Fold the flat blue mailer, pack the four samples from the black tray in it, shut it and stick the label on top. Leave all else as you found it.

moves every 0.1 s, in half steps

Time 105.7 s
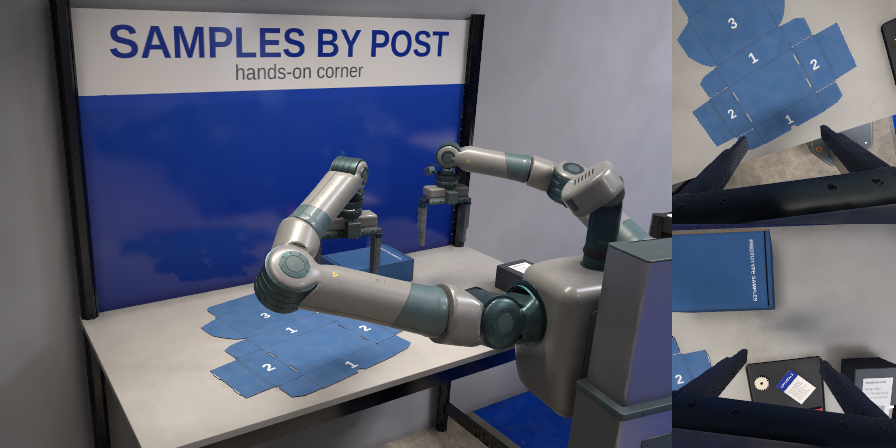C518 R585660710500600500593500536128e665604685 L511649596500600500593500536128e483614523

R504498499 L502498499
R504496499 L502496499
R504490499e496496500 L504490499e501492502
R502482499e496486500 L504482499e501482502
R501472497e494476500 L504470499e501472502
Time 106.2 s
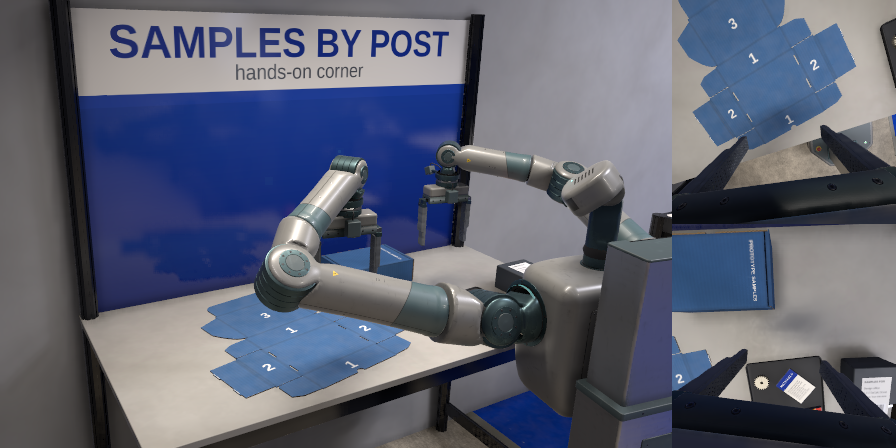C518 R585659710500600500593500536128e665603685 L511648596500600499593500536128e483613523

R501462497e494466500 L504462499e499464503
R503454497e496458500 L502452499e499454503
R504444499e496450500 L502444499e501446502
R504436499e495444498 L501434497e501440502
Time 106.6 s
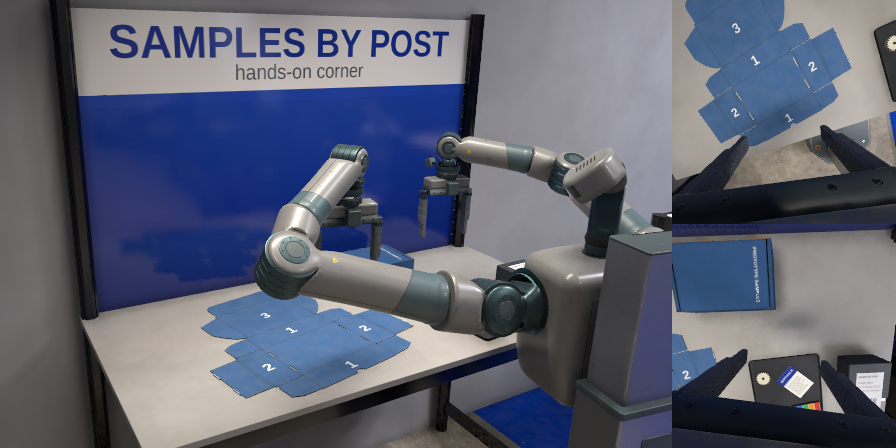C518 R585652710500600500593500536128e665596685 L511641596500600499593500536128e483606523

R504430499e492440497 L503430497e501436504
R502432499e492442497 L504432499e501438504
R502438499e493446498 L504438499e501442504
R502442499e493448498 L504442499e501444502
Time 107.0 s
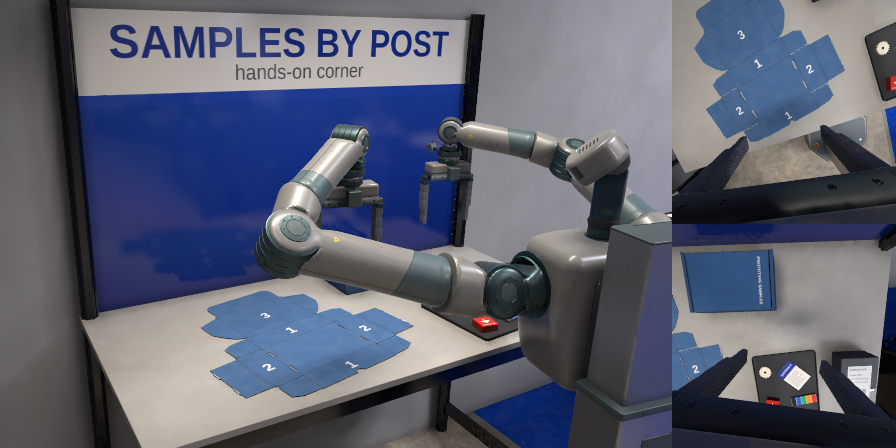C518 R585641710500600500593500536128e665586685 L511630596500600500593500536128e483596523

R502446499e496450500 L504446499e499446503
R504442499e496448500 L504442499e501444502
R504444499e496450500 L504444499e499446503
R504444499e496450500 L502444499e501446502
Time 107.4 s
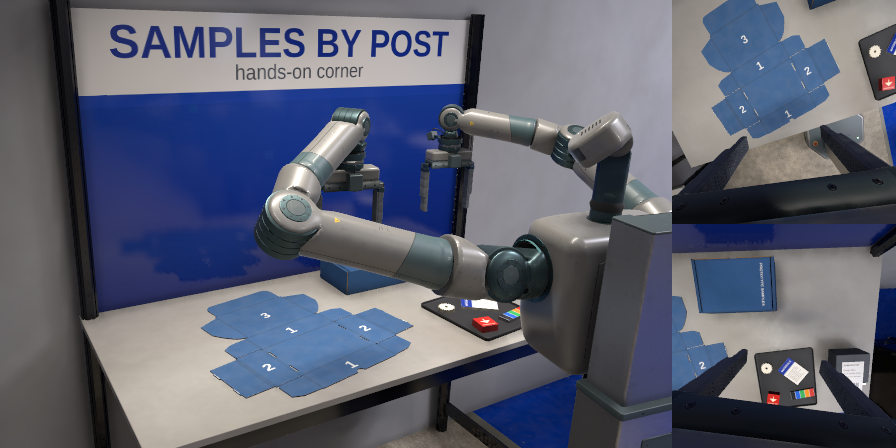C518 R585632710500600500593500536128e665577685 L511621596500600500593500536128e483587523

R502448499e494452500 L502446499e499448503
R502446499e494448500 L502444499e501446502
R501446497e494448500 L504444499e499446503
R503442497e496446500 L504442499e501442502
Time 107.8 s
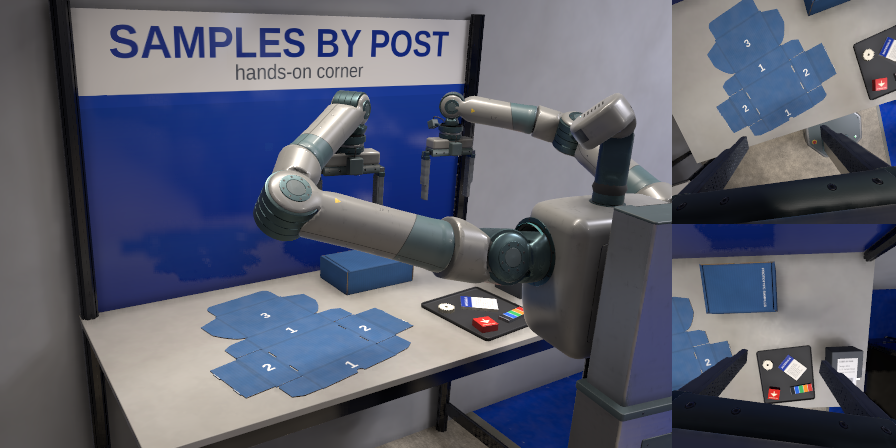C518 R584623710500600500593500536128e665569685 L511612596500600499593500536128e483578523

R503442497e496448500 L503444497e500444500
R504440499e496446500 L503440497e501442502
R504440499e496446500 L504440499e501442502
R504442499e496446500 L504442499e499442503
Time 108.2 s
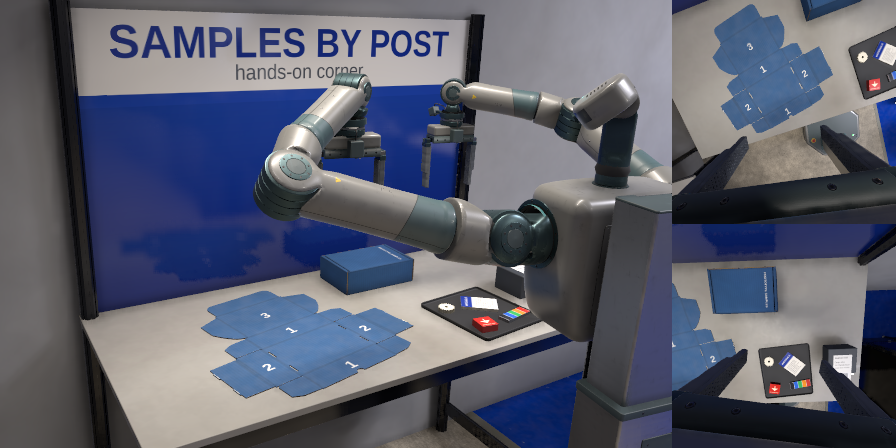C518 R584613710500600500593500536128e665559685 L511603596500600500593500535128e483569523

R504442499e496446500 L504442499e499442503
R504438499e493444498 L504438499e501440502
R504440499e493446498 L504440499e501442502
R504442499e493448498 L504442499e501444502
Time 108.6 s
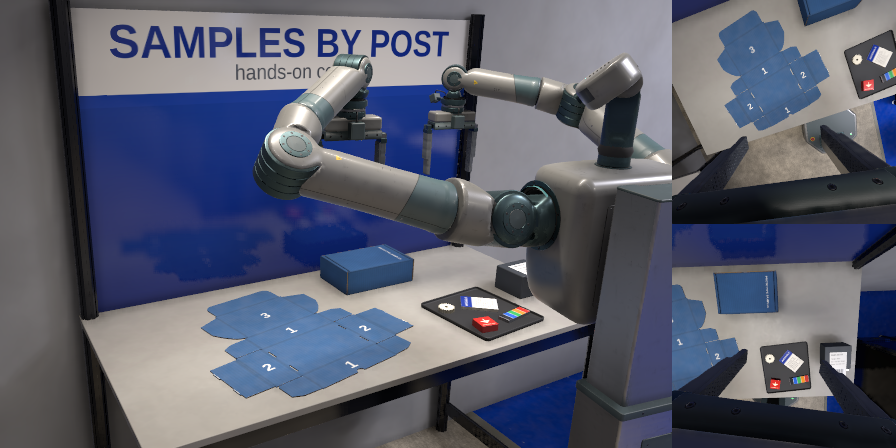C518 R585604710500600500593500536128e665549685 L511593596500600500593500536128e483559523

R504448499e494452500 L504446499e499448503
R502446499e494450500 L502444499e499446503
R504444499e494448500 L502444499e499444503
R503442497e494446500 L502442499e501442502
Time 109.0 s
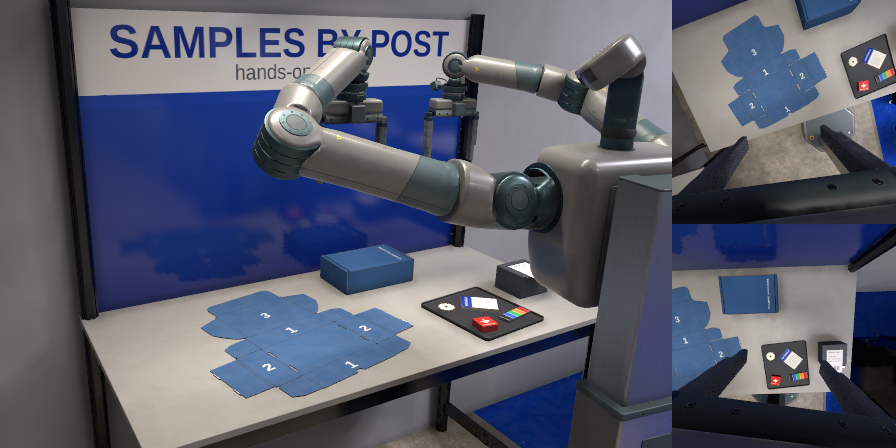C518 R585595710500600500593500536128e665541685 L511584596500600499593500535128e483550523

R503442497e494446500 L504442499e501442502
R503440497e493446498 L503440497e501442502
R504442499e493448498 L503442497e499444503
R504446499e494450500 L504444499e499446503
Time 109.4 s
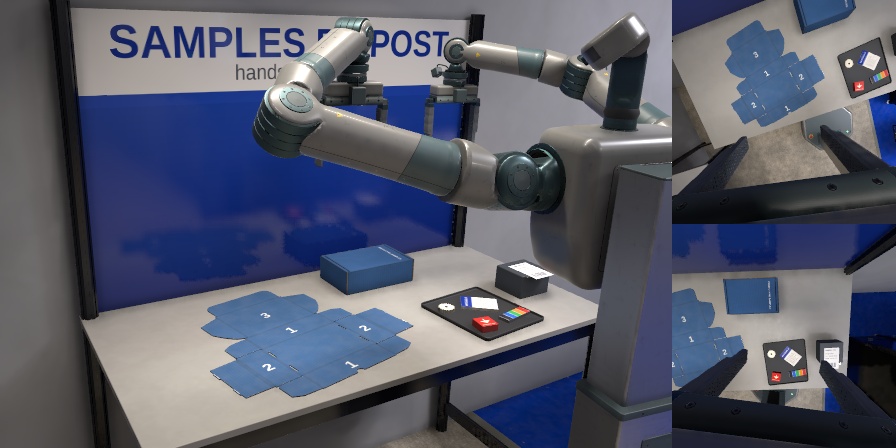C518 R585586710500600500593500536128e665531685 L511575596500600500593500535128e483541523

R504452499e496452501 L504450499e499448503
R504460499e496458501 L504458499e498454501
R504468499e496468501 L504468499e498466501
R504478499e494480500 L504478499e499478503
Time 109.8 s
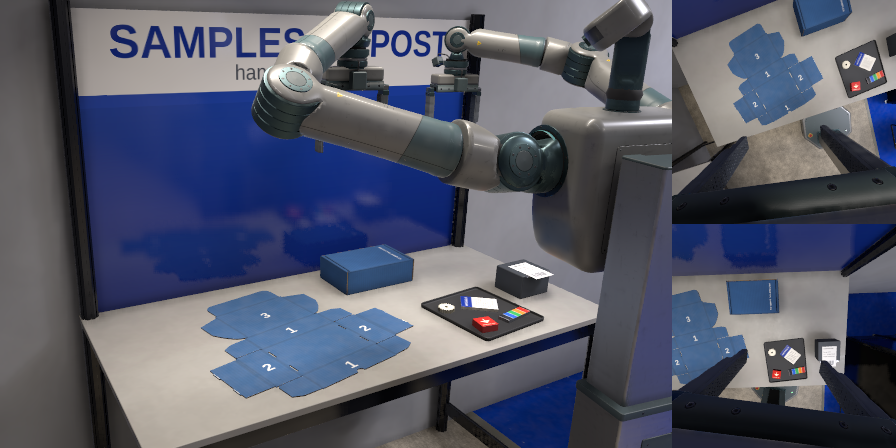C518 R585579710500600500593500536128e666524685 L511568596500600499594500535128e483533523

L504488499
hold
hold
hold
B501503502
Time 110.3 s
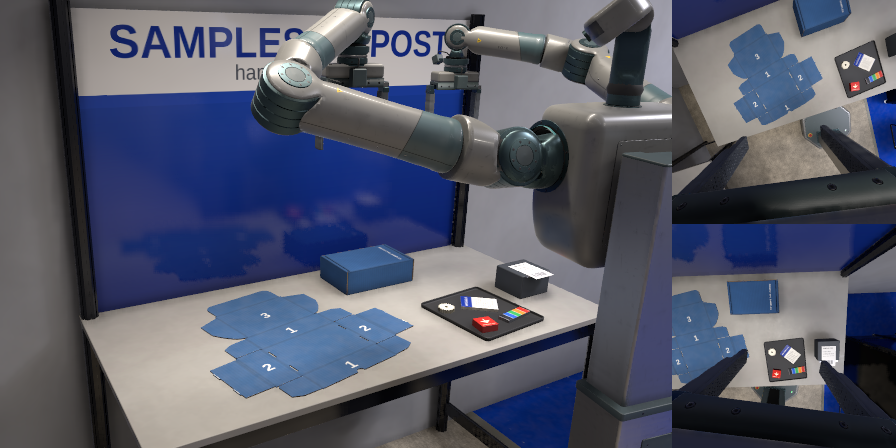C518 R584578710500600500593500536128e665522685 L511567596500600499593500535128e483532523

B503511508
B505521516
B507532524
B509541530
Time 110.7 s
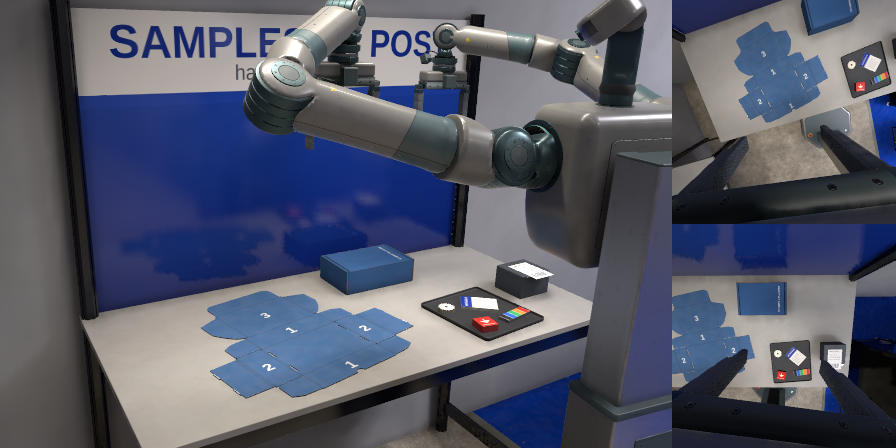C518 R576577708500600500592500539128e652522685 L505566592499600499592501538128e477532515

B511549536
B512555541
B512560544
B512562546
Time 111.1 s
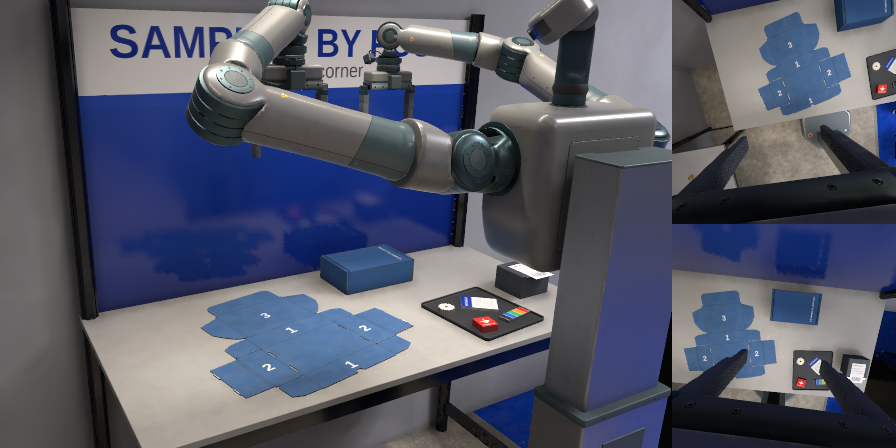C518 R531578693500600500587500550128e615522681 L476567569500600499587500549128e460532492

B512562546
B513561546
B512558543
B511553540
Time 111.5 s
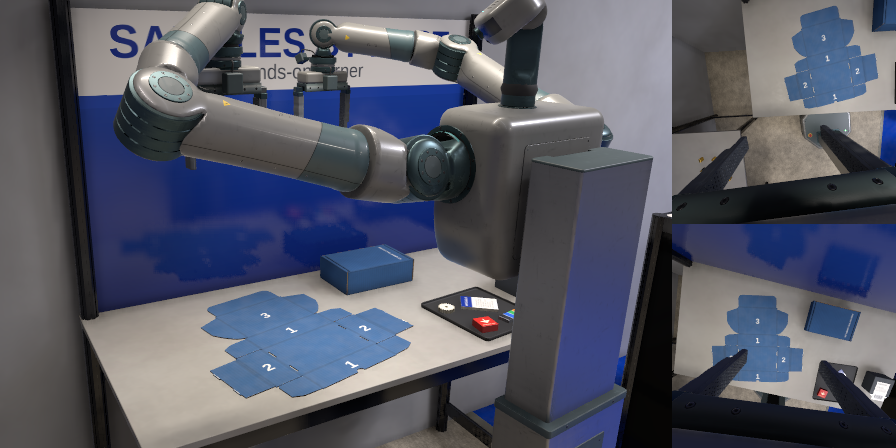C518 R488577672500600500579499561128e574522671 L449567542500600500580500560128e444532464

B510546535
B509538529
B507529522
B504519514
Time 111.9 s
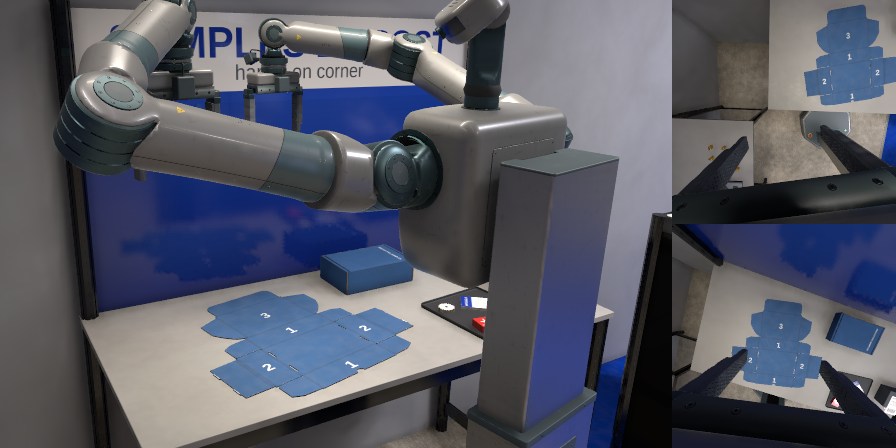C518 R462577655501600501574499567128e548522662 L434567522501600500574500567128e435532445

B502508507
hold
hold
hold
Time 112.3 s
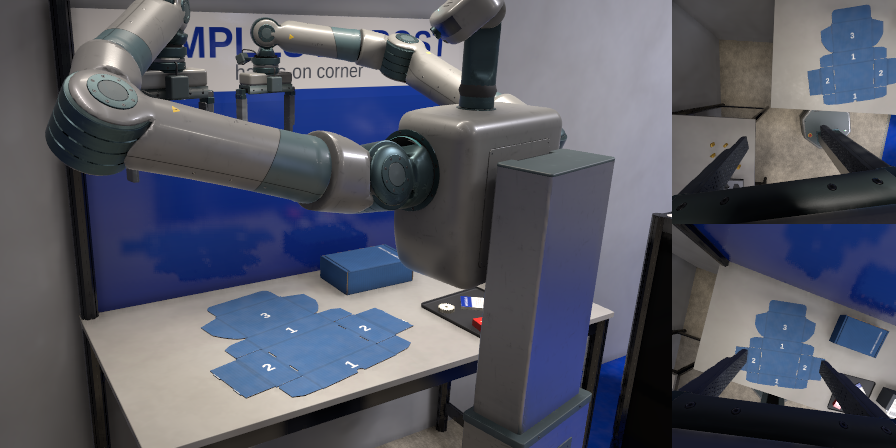C518 R460577654500600500573500568128e544522661 L434566520500600500574500568128e435531442

hold
hold
hold
hold
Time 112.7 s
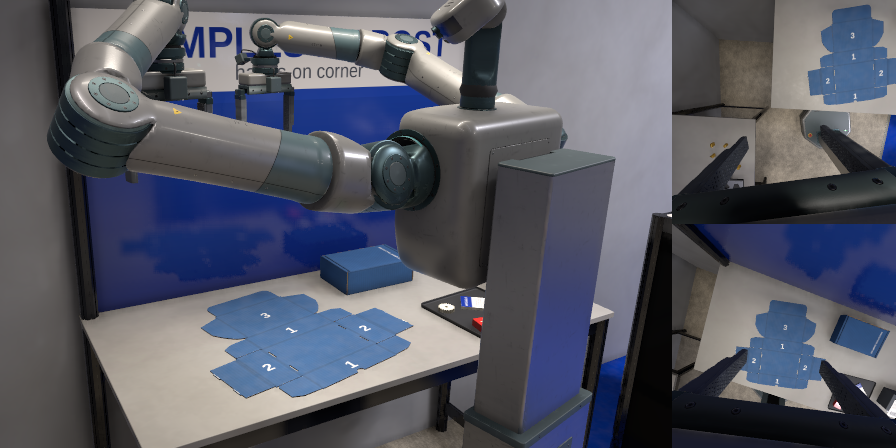C518 R459578653500600500573500568128e543522660 L433567520500600500573500568128e435532442

hold
hold
hold
hold
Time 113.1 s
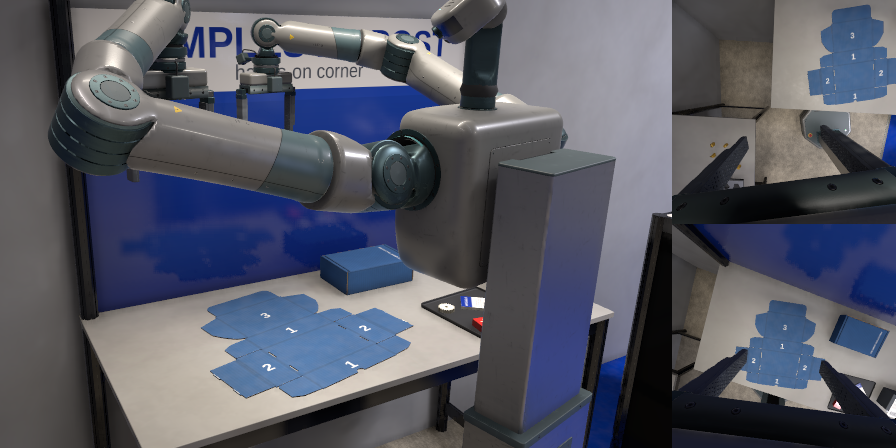C518 R459577653500600500573500568128e544522660 L433567520500600499574500568128e435532442

hold
E494501
E474506
E443513
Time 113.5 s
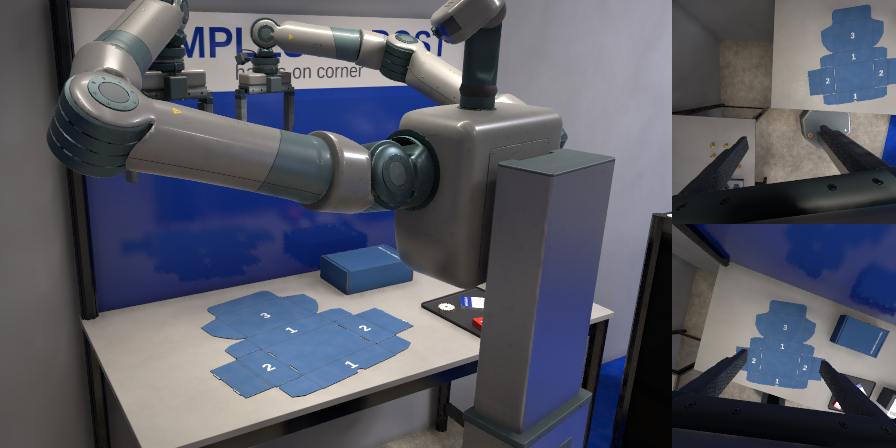C518 R459577653500600500573500568128e544522660 L433567520500600500574500568128e435532442

E408522
E378529
E358533
E350535
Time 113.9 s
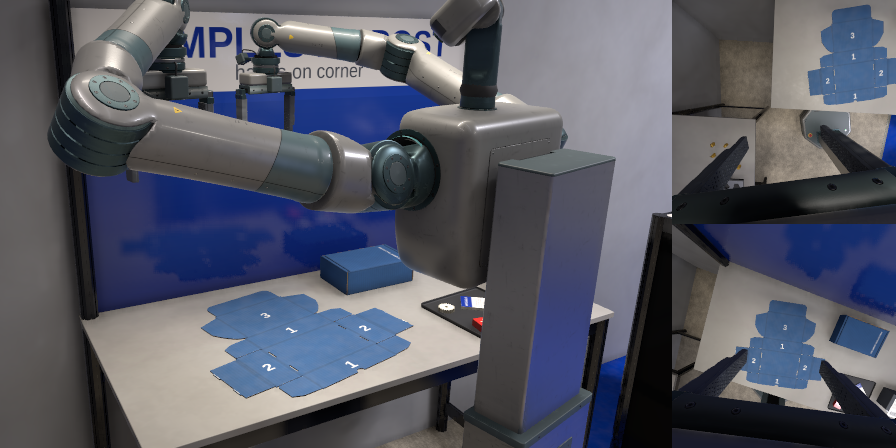C518 R459577653500600500573500568128e544522660 L433567520500600500574500568128e435532442

R504498500 E356533
E376529
E407521
E445513
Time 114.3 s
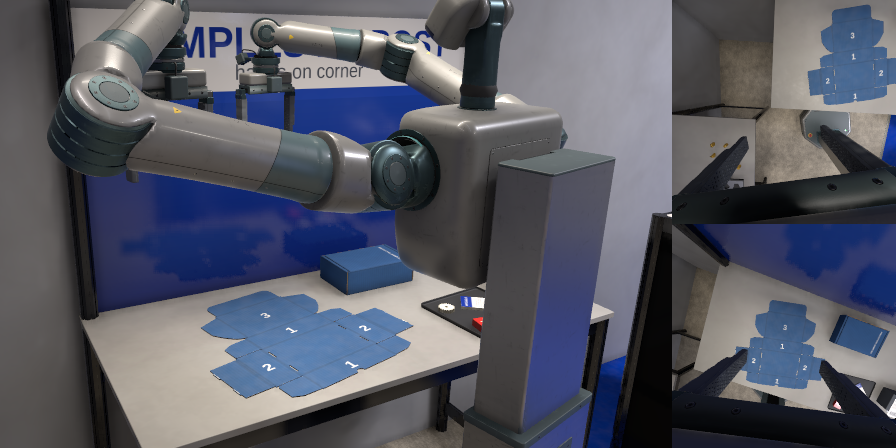C518 R459577653500600500573500568128e544522660 L433567520500600500574500568128e435532442

hold
hold
hold
hold
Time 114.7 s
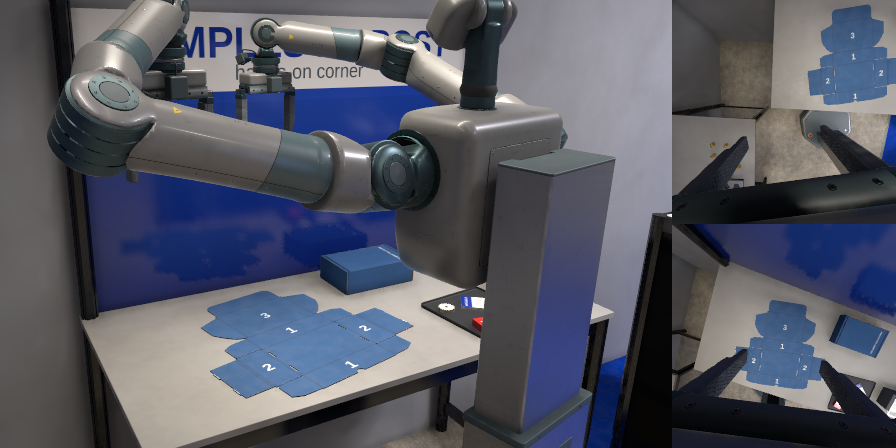C518 R459577653500600500573500568128e544522660 L433567520500600500574500568128e435532442

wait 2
L504498500
hold
R504500500e496498500 L504500500e497494501
Re495492504 Le496490498
Re496486507 Le496486495
Re495484509 Le496484495
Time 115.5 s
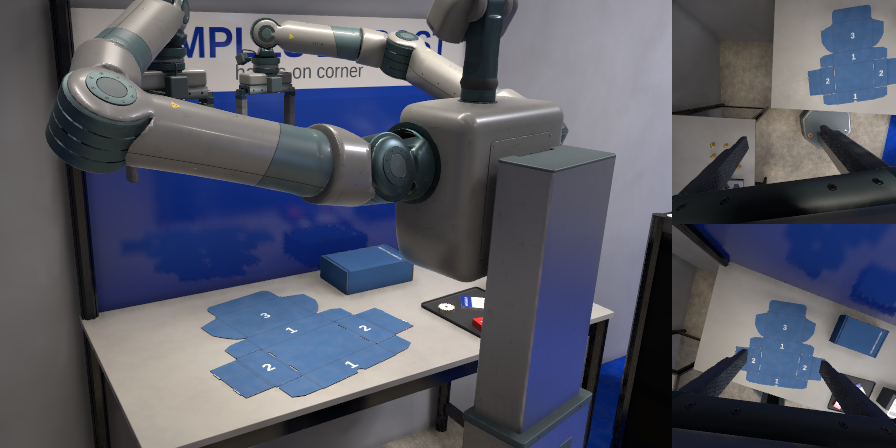C518 R459577653500600500573500568128e544521661 L433567520500600500574500568128e434531441

Re495482509 Le496482495
Re495480509 Le496480495
Re495478509 Le497478494
R503498499e494478506 Le497478494
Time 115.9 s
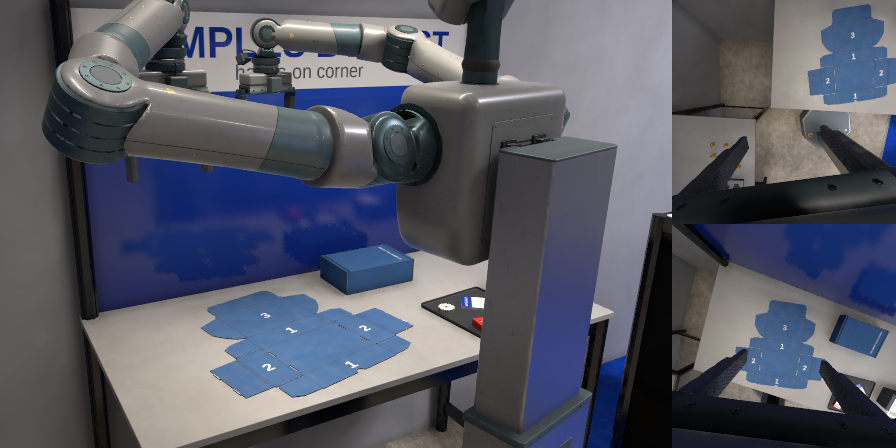C518 R459578653500600500573500568128e544517663 L433567520500600500574500568128e434528440

Re494480506 Le497478496
Re494482503 Le497480496
Re494486503 L503496499e498482499
R504496500 L504494500e498486499
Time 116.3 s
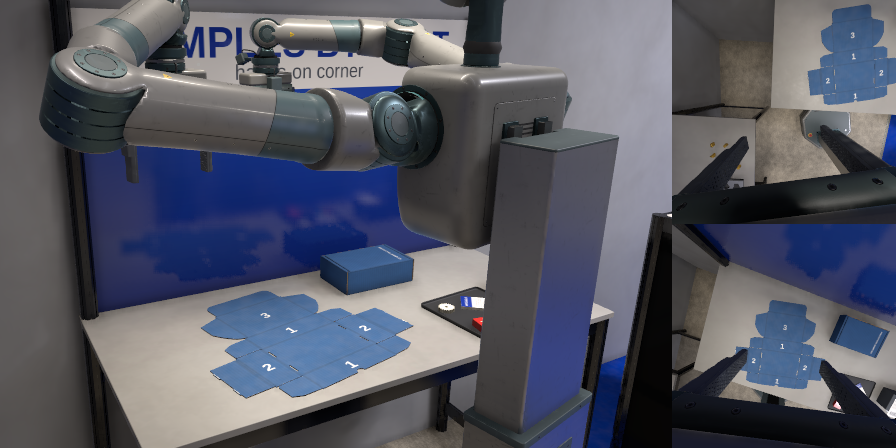C518 R459578653500600500573500568128e544513664 L433567520500600499574500568128e434525439

hold
L504496500
hold
hold
R499506486493508505460 L509510505500500500485
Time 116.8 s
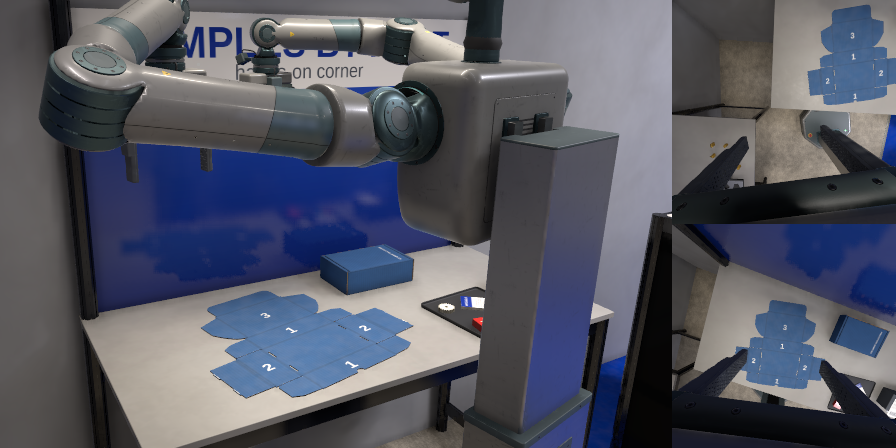C518 R459577653500600500573500568128e544512665 L433567520500600500574500568128e434524439

R491516470484514509460 L514528512500500500477
R482528448470526514460 L524558524e487514511
R476532433458536516500 L531582535503500499492e483520523
R473530418449544516500 L538604543e480518525
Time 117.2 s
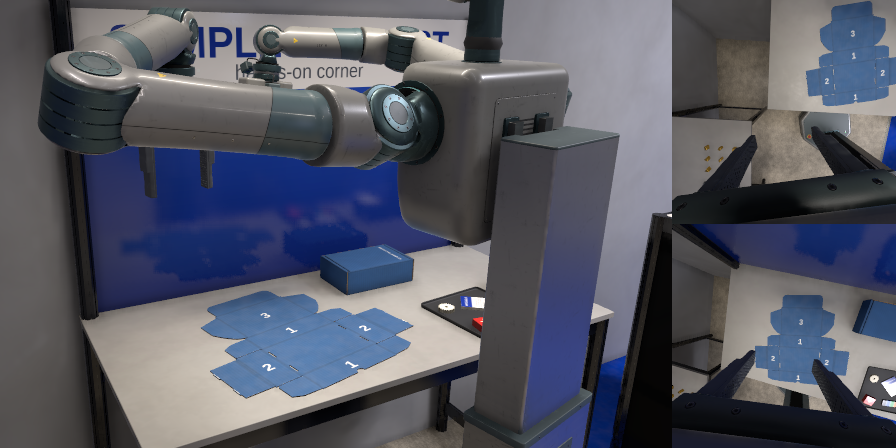C518 R456581646493599487580513558101e546517668 L436575523501600500574500568097e432526440

R472524408441550514460 L543614547503500499493e477508531
R473514406435556511467 L544618550503500499500e473496542
R476504408433558507500 L546618549504500497492e471488550
R477492415431560502500 L545618551e465490563
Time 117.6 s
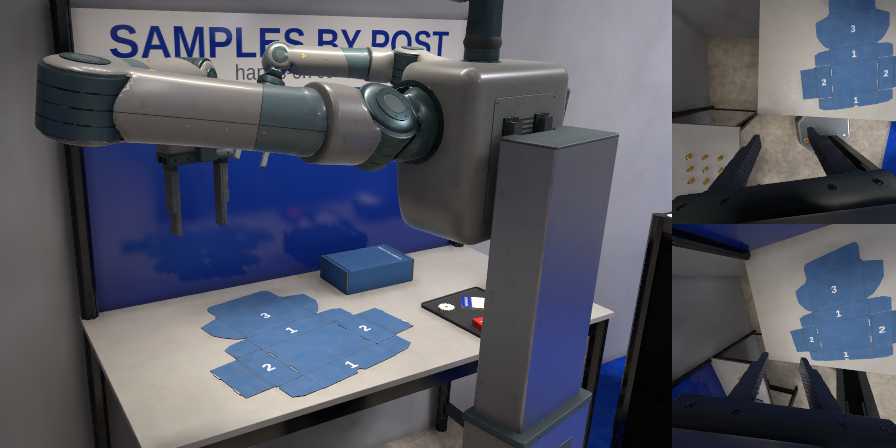C518 R451585630477587456592534518055e550529673 L443597532502600500573499568082e428526447

R478482423429560497500 L546618549504500497492e462490573
R479474432425560492500 L544620550e457496590
R481468442423560487500 L544620550503500499493e454500600
R483462455421560483500 L544620550503500499500e455512612
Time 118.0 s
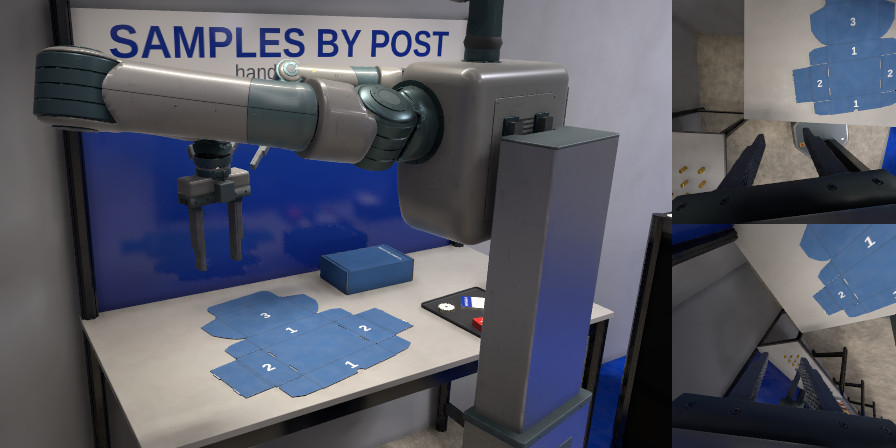C518 R447581618461565435592527472055e556540677 L450617540503600501573497568067e421524461

R484460467421560479500 L544620550504500497492e459524616
R484458478421558474500 L544620550e462536620
R485458490418556470500 L544620550505500498496e467548618
R486460501418556468500 L544620550
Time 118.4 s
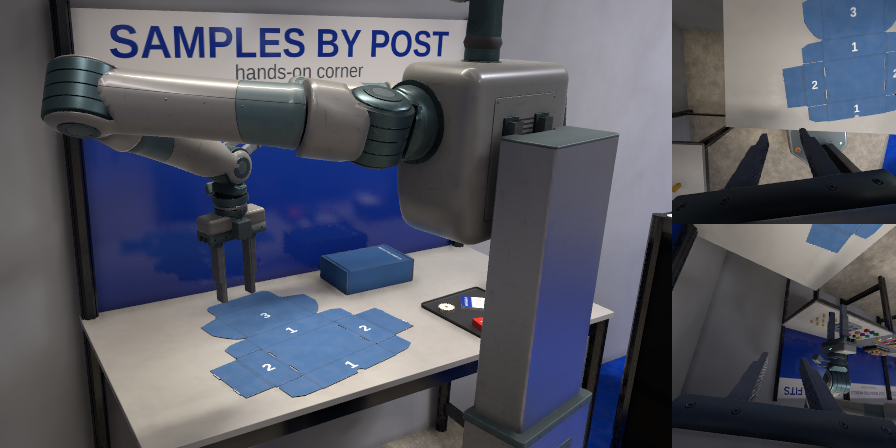C518 R443575615445540426578492438055e563550680 L457637548504600502573495568055e415529480

R487466516415556464500 L544620550
R488472527415554464500 L542616549503500499500e489606589
R491480538414552461500 L539608546503500499500e498622560
R493488544417550461500 L533586536e503606538
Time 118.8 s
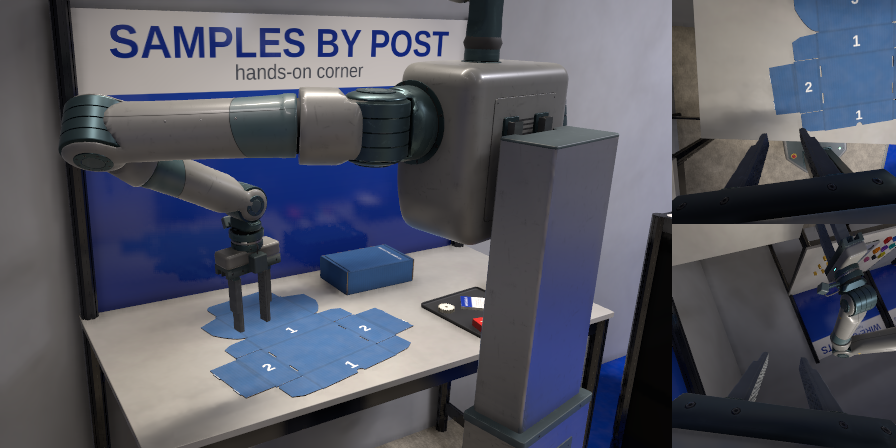C518 R441571620429519432550445433055e571558682 L463657556505600503573494568055e412545497

R496494546422546463500 L523562526e505572530
R500502543435538468500 L513534514e503536520
R501506537450528476500 L506516506503500499500e503514508
R503504524469518486500
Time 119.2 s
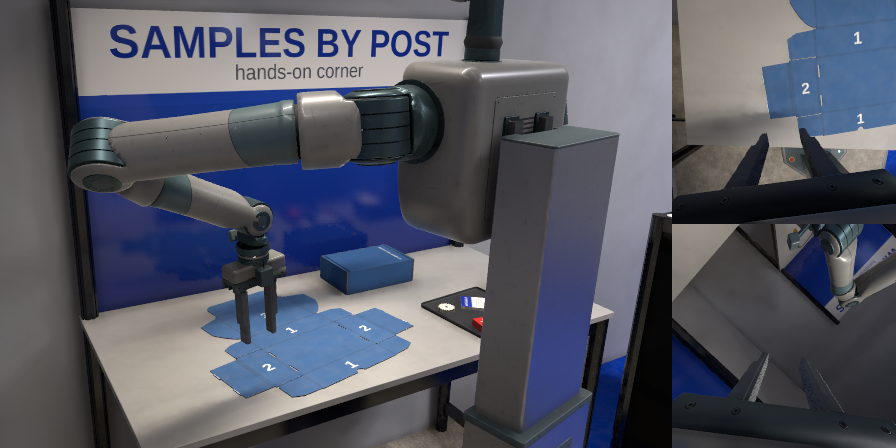C518 R440571627418510443524417451055e578560684 L465663559505600504573493568055e413554501

hold
hold
R503498499500500500500 L503498499
R503498499
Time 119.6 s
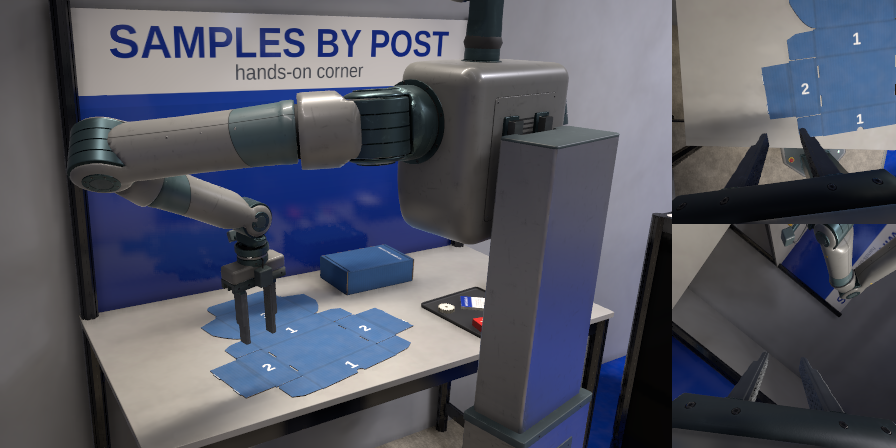C518 R440571627417509445522414453055e579561684 L465663559505600505573493568055e413554500

hold
R503498499500500500500
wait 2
L504496497
hold
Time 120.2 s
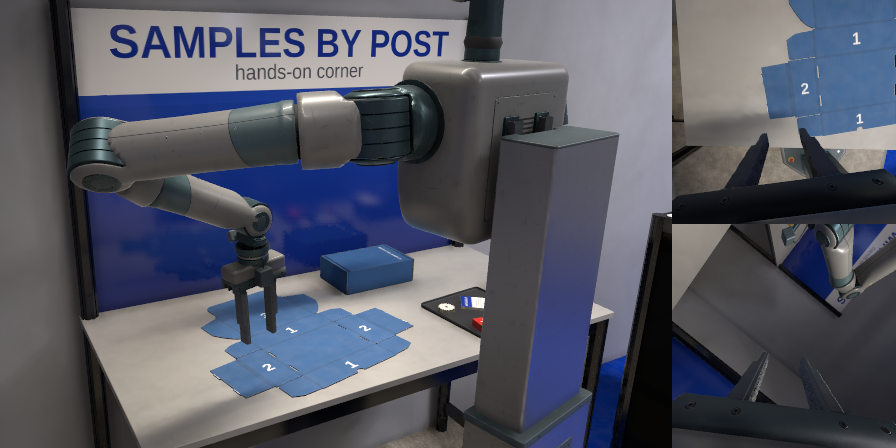C518 R440572627417509445522414454055e579561684 L465663559505600505573493568055e413554500

hold
hold
hold
R482486534500518504500
R462474577497538510500
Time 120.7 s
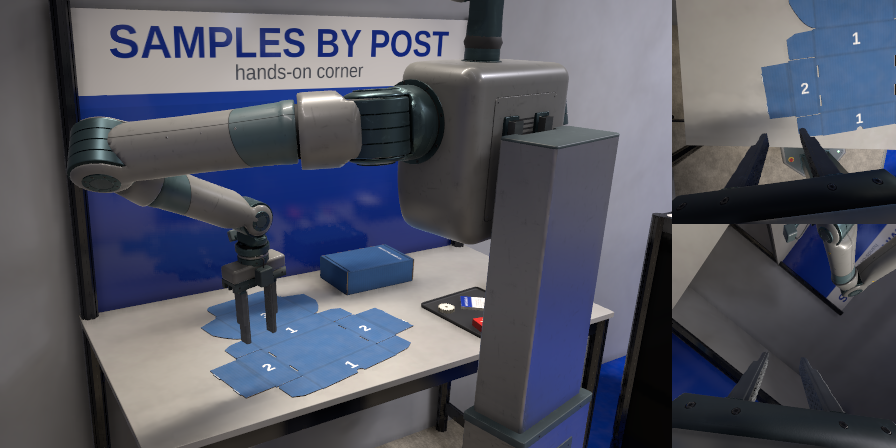C518 R439571630415508448521414453055e579561684 L466663559505600505573493568055e413554500

R443458637496564516500
R446452675491580518500
R479476663463574505500
R518510625430560490500
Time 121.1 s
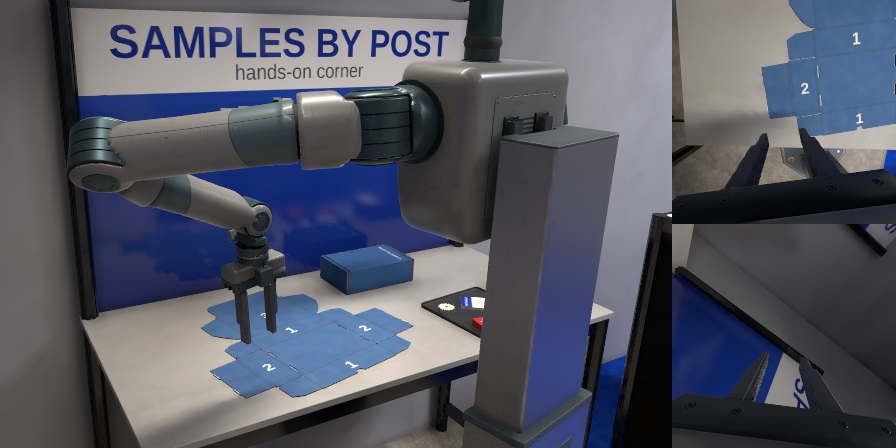C518 R431565655401499485508410457055e580561685 L465663559505600505573493568055e413554500

R548542584412542483500
R559554560408534481500 L504498500
R561564548413530481500
R562570542415530480500
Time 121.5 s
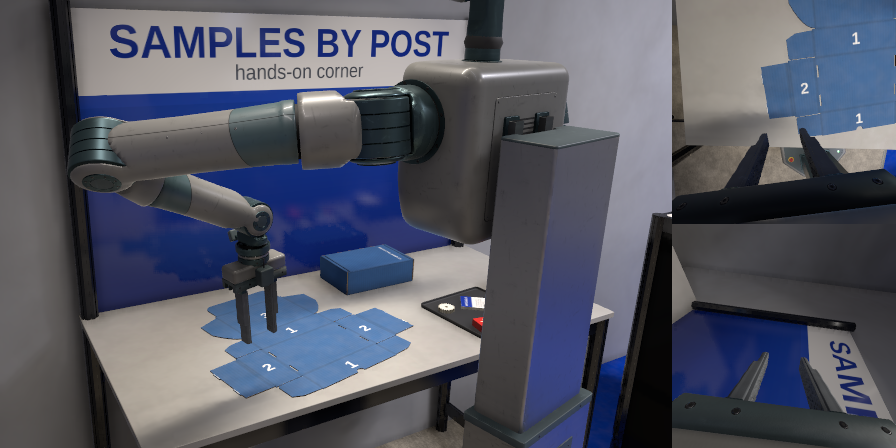C518 R440574666400507504493400507055e588564686 L466663559505600505573493568055e413554500

R566576537420532480500
R571582533421534479500
R576588527424534478500
R582590521424536476500
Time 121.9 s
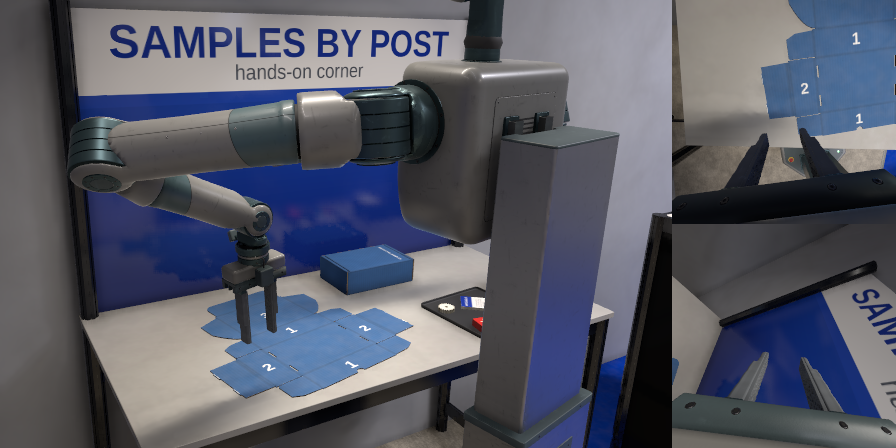C518 R451588671404524516487415552055e596568686 L466663559505600505573493568055e413554500

R588594513424538476500
R594598507425540474500
R600600499428540473500
R608602493432542471500
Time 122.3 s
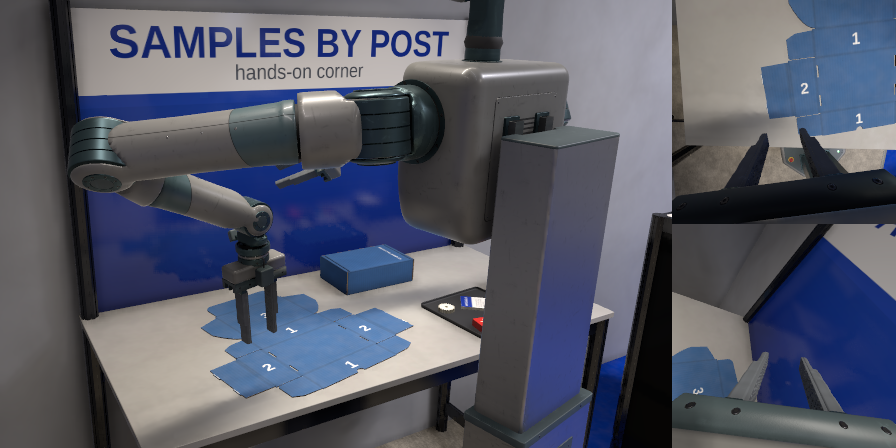C518 R467604673414545522493446584055e604572685 L466663559505600505573493568055e413554500

R614600486434542470500
R620598478437544469500e545510497
R627596470438546467500e545506497
R633592462442546465500
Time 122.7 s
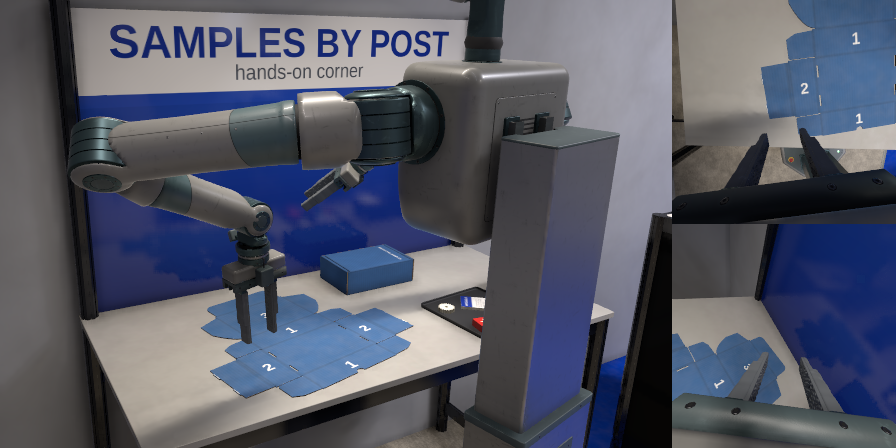C518 R484619670427565522508476597055e613575684 L466663559505600505573493568055e413554500

R640586454444548461500
R647580449446548460500
R652574443450548458500
R658566436453548457500e543496496
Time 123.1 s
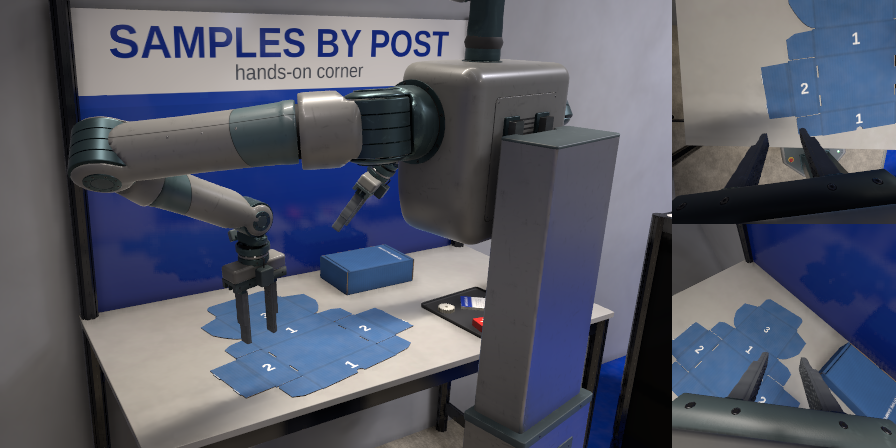C518 R510634661451586514536505593055e621576683 L466663559505600505573493568055e413554500

R663556432456548454500
R666546429462546453500
R663534428466544453500
R653524429470540455500
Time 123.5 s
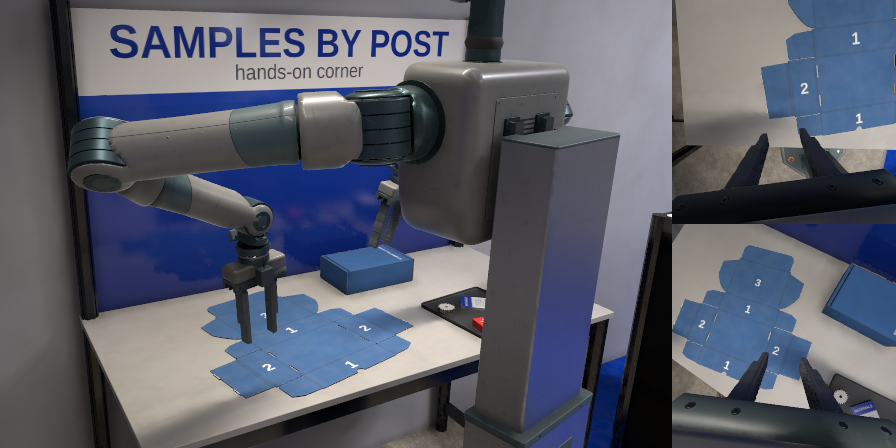C518 R534641651474597505558511581055e629576682 L466663559505600505573493568055e413554500

R630514438476532460500
R602508452481524467500
R563502470489514478500
R531500485
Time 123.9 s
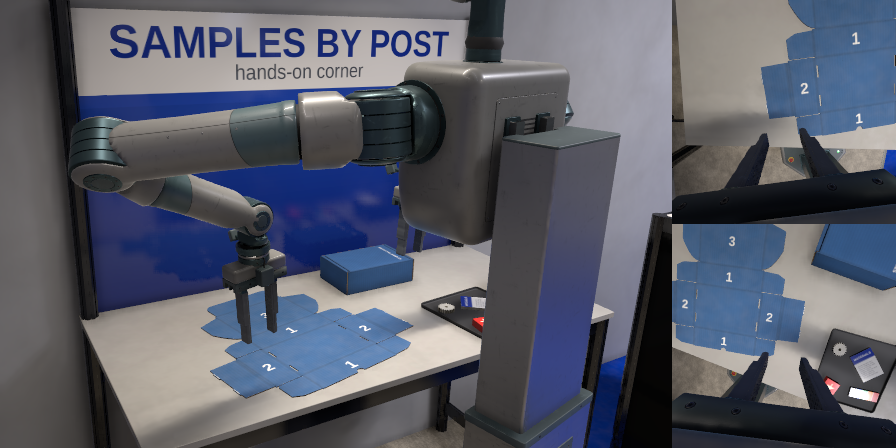C518 R553643642494600496573507568055e634575681 L466663559505600505573493568055e413554500

hold
hold
R501498498500500500500
hold
R500506496500500500496 L505504498500500500495
